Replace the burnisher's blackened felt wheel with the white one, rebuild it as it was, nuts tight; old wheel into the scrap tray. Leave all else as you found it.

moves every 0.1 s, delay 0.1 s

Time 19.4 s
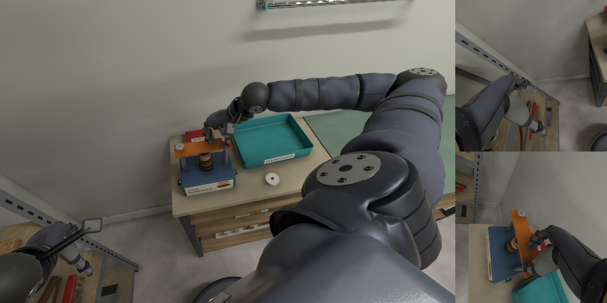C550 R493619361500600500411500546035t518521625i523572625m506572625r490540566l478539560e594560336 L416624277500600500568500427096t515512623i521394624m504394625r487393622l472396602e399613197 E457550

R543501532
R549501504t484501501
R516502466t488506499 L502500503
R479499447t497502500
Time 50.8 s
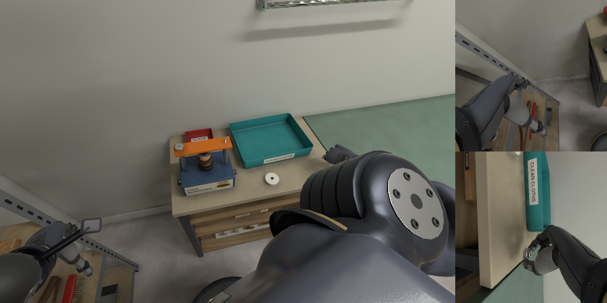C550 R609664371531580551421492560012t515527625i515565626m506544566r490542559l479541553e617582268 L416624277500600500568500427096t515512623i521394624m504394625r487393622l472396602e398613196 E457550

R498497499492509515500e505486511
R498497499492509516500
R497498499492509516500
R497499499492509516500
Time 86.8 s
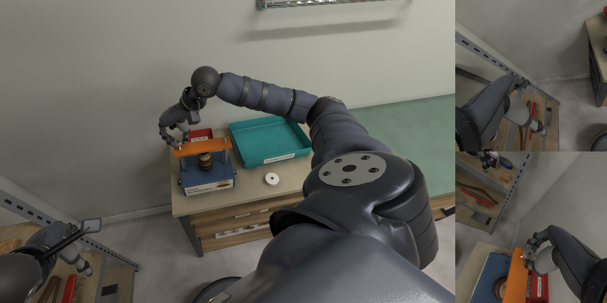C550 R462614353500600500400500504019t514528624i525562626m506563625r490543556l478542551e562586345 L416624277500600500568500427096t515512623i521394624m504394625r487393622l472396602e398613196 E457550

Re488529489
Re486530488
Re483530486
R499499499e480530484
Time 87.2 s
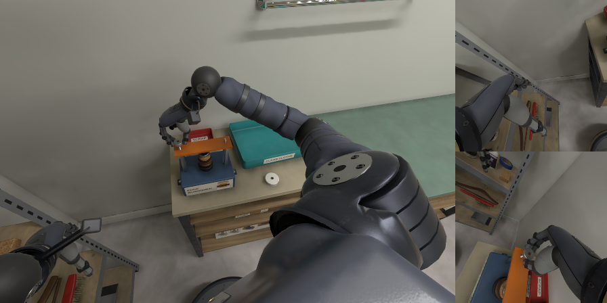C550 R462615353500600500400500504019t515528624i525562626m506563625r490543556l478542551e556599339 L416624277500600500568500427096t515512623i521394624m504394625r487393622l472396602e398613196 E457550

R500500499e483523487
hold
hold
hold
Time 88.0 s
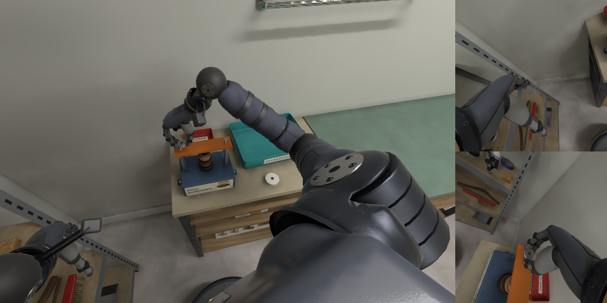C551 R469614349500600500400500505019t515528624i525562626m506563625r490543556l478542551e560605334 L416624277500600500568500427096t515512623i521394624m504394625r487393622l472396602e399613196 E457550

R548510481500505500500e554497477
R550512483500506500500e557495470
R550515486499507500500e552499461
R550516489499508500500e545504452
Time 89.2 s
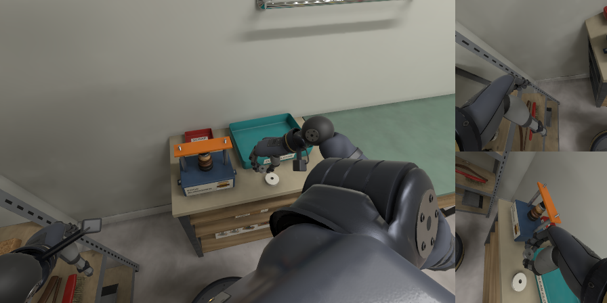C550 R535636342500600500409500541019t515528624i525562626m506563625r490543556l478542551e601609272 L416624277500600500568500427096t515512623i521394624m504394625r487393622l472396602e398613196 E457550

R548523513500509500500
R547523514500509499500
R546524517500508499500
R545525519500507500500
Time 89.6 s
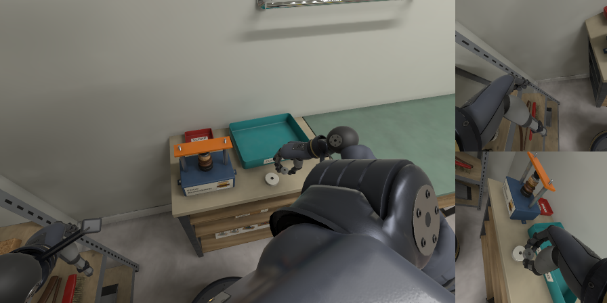C550 R556647348500600500415500553019t515528624i525562626m506563625r490543556l478542551e601608263 L416624277500600500568500427096t515512623i521394624m504394625r487393622l472396602e398613196 E457550

R543525521500507500500
R540526522500506499500
R535527522500504499500
R529527520t502519494i497488496
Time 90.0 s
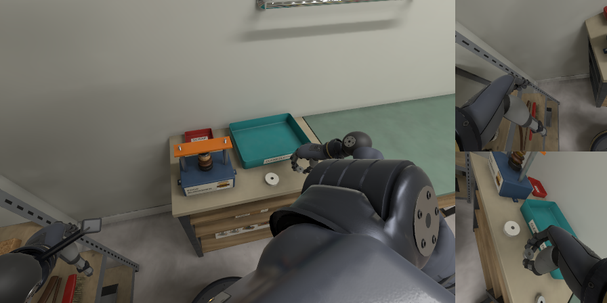C550 R574659357500600499420500560019t515528624i525562626m506563625r490543556l478542551e601609268 L416624277500600500568500427096t515512623i521394624m504394625r487393622l472396602e398613196 E457550

R518527514
R508525506
R502518501
R500511500
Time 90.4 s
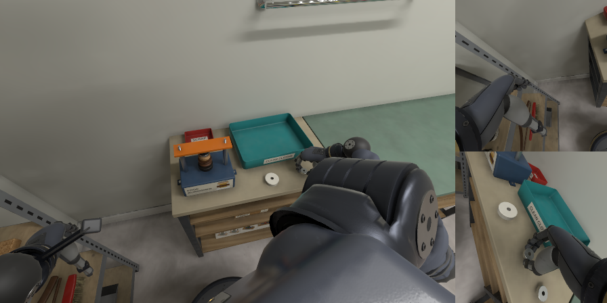C551 R579669361500600499420500560019t514528624i524562626m506563625r490543556l478542551e599612272 L416624277500600500568500427096t515512623i521394624m504394625r487393622l472396602e398613195 E457550

R499505499
hold
R500500500
hold
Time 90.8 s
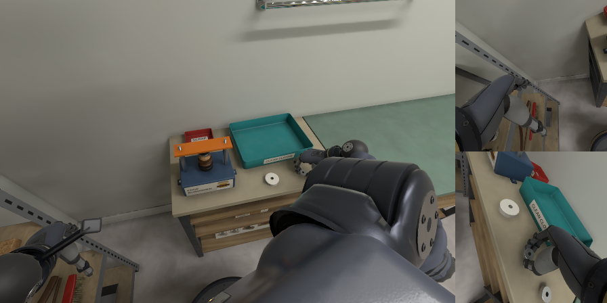C550 R579670361500600500420500560019t514528624i524562626m506563625r490543556l478542551e598612272 L416624277500600500568500427096t515512623i521394624m504394625r487393622l472396602e398613196 E457550

Rt502514496i498491497m500495498
Rt501505499i499497499m500498499
Rt500499500i500501500m500501500
Rt500498500i500502500m500502500
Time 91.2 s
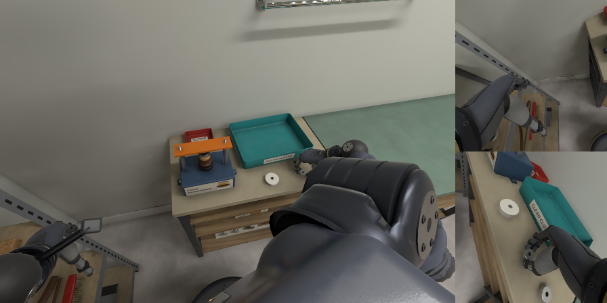C550 R579670361500600500420500560021t514527625i524563626m506563625r490543556l478542551e598612272 L416624277500600500568500427096t515512623i521394624m504394625r487393622l472396602e398613196 E457550

Rt500497500i500503500m500504500
Rt500496500i500504500m500504500
Rt501493500i500510500m500508500r500500503l500499501
Rt501496500i500508500r500499504l501498505
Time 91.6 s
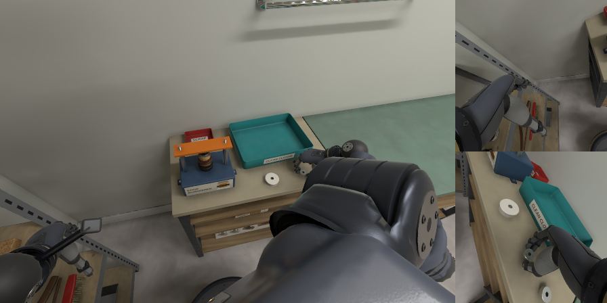C550 R579670361500600500420500560031t514522625i524568626m506568625r490543556l478541551e598612272 L416624277500600500568500427096t515512623i521394624m504394625r487393622l472396602e398613196 E457550

Rr500498507l500499504
Ri500501499r500499504l500499503
Rr500501503l500500502
Rr500500502
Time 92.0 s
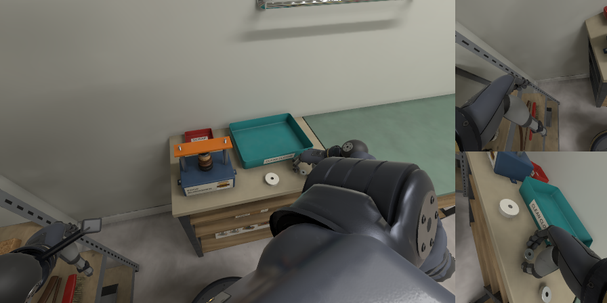C550 R579670361500600500420500560038t515520625i524573625m506573625r490542563l478540556e598612272 L416624277500600500568500427096t515512623i521394624m504394625r487393622l472396602e398613196 E457550

Rr500500502l501500502
hold
Rr500500502l500500502
R500498500t500496500i500504500m500505500l500500502
R500490500t500488500i500512500m500513500r500499501
R498480500500501500500t500487500i500513500m500513500r500499501
R491469499500502500500t500491500
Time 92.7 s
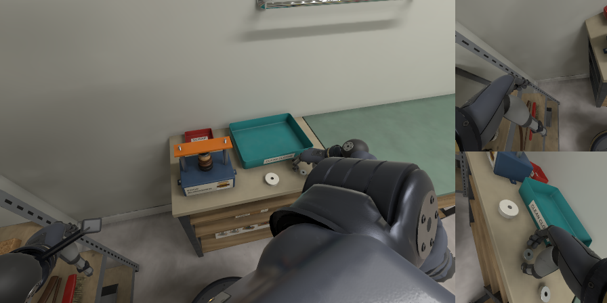C550 R579669361500600500420500560046t515516625i524578625m506578625r490541566l478540559e599611272 L416624277500600500568500427096t515512623i521394624m504394625r487393622l472396602e398613196 E457550

R483460499500503500500
R473458499500505500500
R465460498500507500500
R460463498500509500500
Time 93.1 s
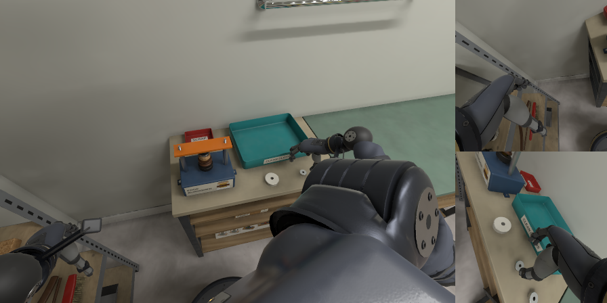C550 R571653361500600500423500564064t515507625i524587625m506586625r490540566l478540559e601608270 L416624277500600500568500427096t515512623i521394624m504394625r487393622l472396602e398613196 E457550

R458466499500510500500e496505509
R456469498500511501500
R455470498500511501500
R454471498499512500500
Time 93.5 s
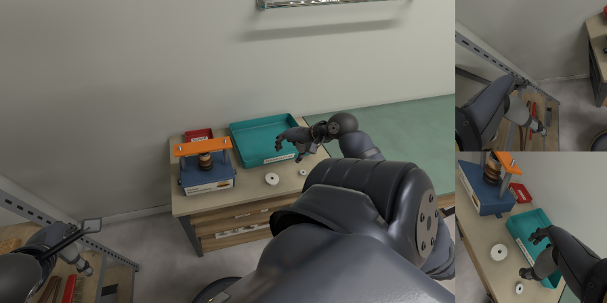C550 R551636360500600500435500576064t515507625i524587625m506586625r490540566l478540559e600610276 L416624277500600500568500427096t515512623i521394624m504394625r487393622l472396602e398613196 E457550

R453473498499512500500
R452475498500512501500
R451476499500512501500
R450477498500512500500
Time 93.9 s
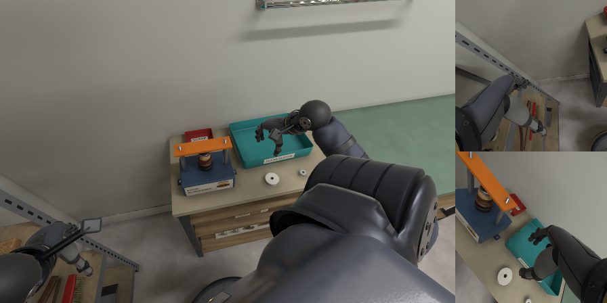C550 R530624359500600500450500587064t515507625i524587625m506586625r490540566l478540559e594612294 L416624277500600500568500427096t515512623i521394624m504394625r487393622l472396602e398613196 E457550

R449479498500512500500e472497558
R449481498500512501500e462497556
R448483498499511501500e455496554
R447487497499509501500e454489552
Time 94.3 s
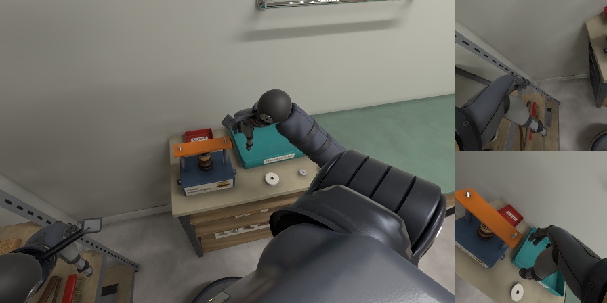C551 R510616358500600500464500593064t515507625i524587625m506586625r490540566l478540559e584610313 L416624277500600500568500427096t515512623i521394624m504394625r487393622l472396602e398613196 E457550

R447491497500508500500e454486546
R451499498500506500500e453495529
R457508498500504501500e458506512
R472520498
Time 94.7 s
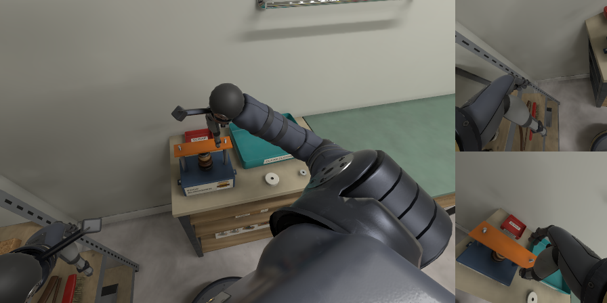C551 R486613357500600500477500597064t515507625i524587625m506586625r490540566l478540559e558608332 L416624277500600500568500427096t515512623i521394624m504394625r487393622l472396602e398613196 E457550

R487526498
R496524499
R499517499
R500509500
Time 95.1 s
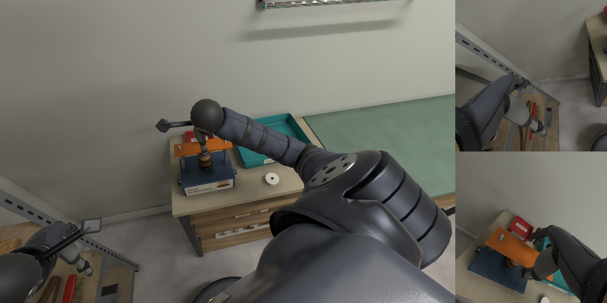C550 R480623357500600500478500598064t515507625i524587625m506586625r490540566l478540559e558611329 L416624277500600500568500427096t515512623i521394624m504394625r487393622l472396602e398613196 E457550

hold
hold
hold
Rt500504500i499495500m500496500
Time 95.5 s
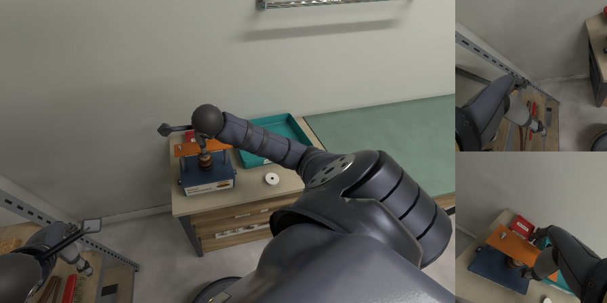C550 R480624357500600500478500598064t515507625i524587625m506586625r490540566l478540559e559611329 L416624277500600500568500427096t515512623i521394624m504394625r487393622l472396602e398613196 E457550

Rt500505500i499494500m500495500
Ri500494500m500495500
Rt500504500i500495500m500495500
Rt500504500i500495500m500495500
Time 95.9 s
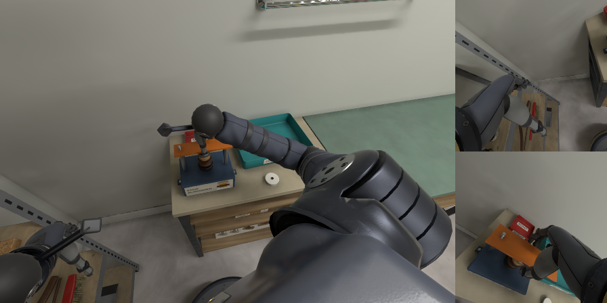C550 R480624357500600500478500598055t515511625i523581625m506582625r490540566l478540559e559611329 L416624277500600500568500427096t515512623i521394624m504394625r487393622l472396602e398613196 E457550

Ri500495500m500495500
Rt500504500i500495500m500495500
Rt500499500i500501500m500495500
Rt500503499i500499500m500499499
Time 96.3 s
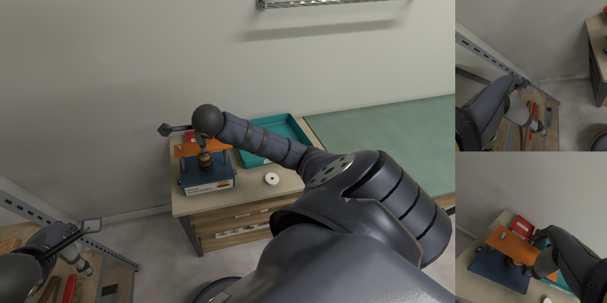C550 R480624357500600500478500598048t515513625i524577625m506576626r490540566l478540559e559611329 L416624277500600500568500427096t515512623i521394624m504394625r487393622l472396602e398613196 E457550

Rt501510499i500496500m500496499r500500498l501500498
Rt501517497i499492499m500493498r500500497
Rt501518498i499492499m500492498l501500497
R500499499t501518497i499490498m500490497r500500497
R500493500r500500497l501500498
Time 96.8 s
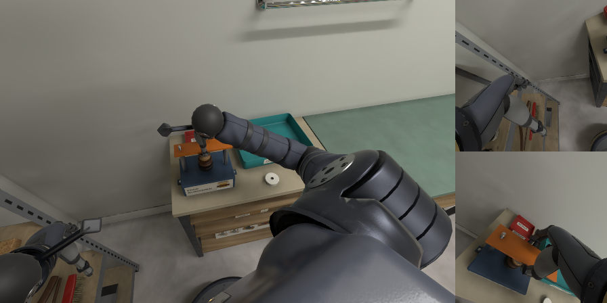C550 R480624357500600500478500598045t515516624i524576625m506576625r490540564l479540557e559611329 L416624277500600500568500427096t515512623i521394624m504394625r487393622l472396602e398613196 E457550

R500486500l500500498
R501476500i499491499r500500497l500500498
R505468500
R518469501t501518497m499491498r500501497l500501498e510481513
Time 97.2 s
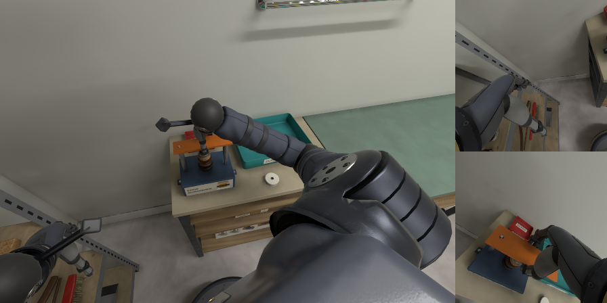C551 R480619357500600500478500598045t515516624i524576625m507576625r490540561l479540555e557610331 L416624277500600500568500427096t515512623i521394624m504394625r487393622l472396602e398613196 E457550

R533477502e537469512
R546487503e556468501
R552495503r500501498l500501498
R549501502
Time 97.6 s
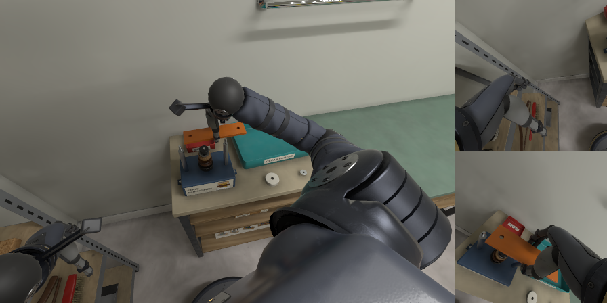C551 R496608358499600500478500598045t515516624i523576625m506576625r490541558l479541553e577596332 L416624277500600500568500427096t515512623i521394624m504394625r487393622l472396602e398613195 E457550

R543504502e546494468
R542507502r499501499e532515457
R546510503e528523449
R551513504
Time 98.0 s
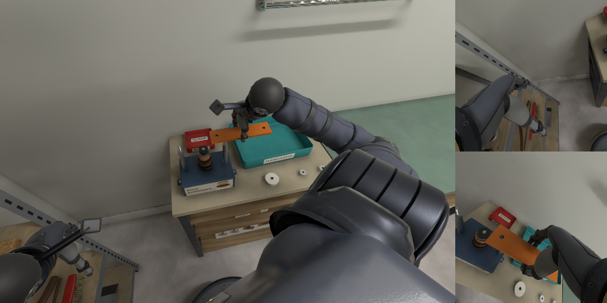C550 R516611359499600500478500597045t515516624i523576625m506576625r490542556l478542551e594599314 L416624277500600500568500427096t515512623i521394624m504394625r487393622l472396602e398613195 E457550

R553515504
R552517503
R551519503
R550520503
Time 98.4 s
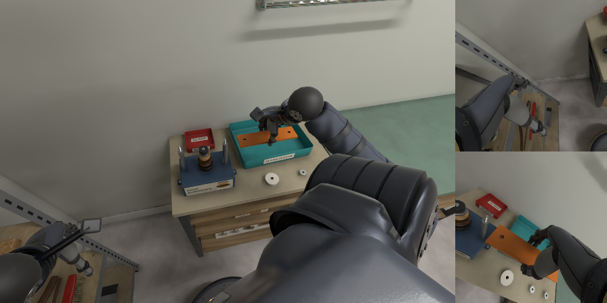C550 R538618361499600500478500598045t515516624i523576625m506576625r490542556l478542551e601607289 L416624277500600500568500427096t515512623i521394624m504394625r487393622l472396602e398613196 E457550

R549522503
R548524503
R547526503
R545529503
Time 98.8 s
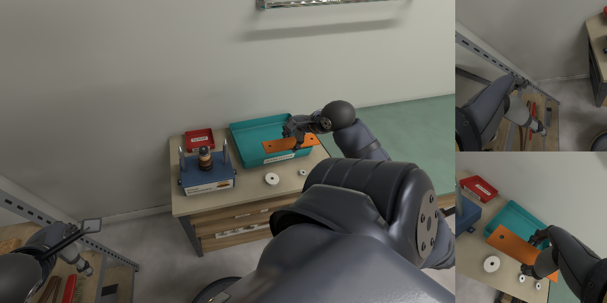C550 R560628362499600500478500598045t515516624i523576625m506576625r490542556l478542551e602608271 L416624277500600500568500427096t515512623i521394624m504394625r487393622l472396602e398613196 E457550

R543531503
R541533502
R539536502
R534540502
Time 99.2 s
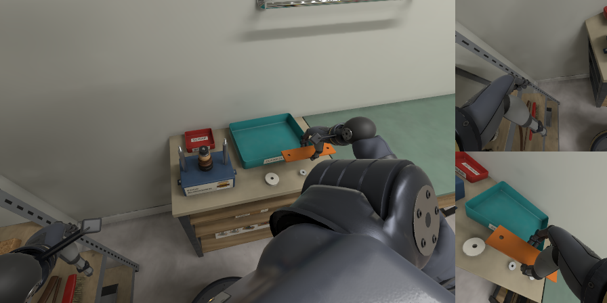C550 R579642363499600500478500598045t515516624i523576625m506576625r490542556l478542551e601608263 L416624277500600500568500427096t515512623i521394624m504394625r487393622l472396602e398613196 E457550

R526544502
R518544501
R509538500
R502529500t500518497m500491498r500501500
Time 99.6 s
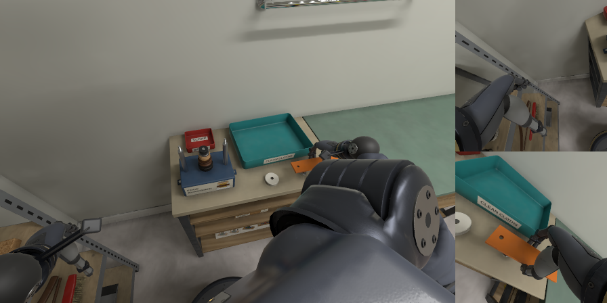C550 R589659364499600500478500598045t515516624i523576625m506576625r490542556l478542551e599610262 L416624277500600500568500427096t515512623i521394624m504394625r487393622l472396602e398613196 E457550

R500518500
R499509500
R499503499500499500500
hold
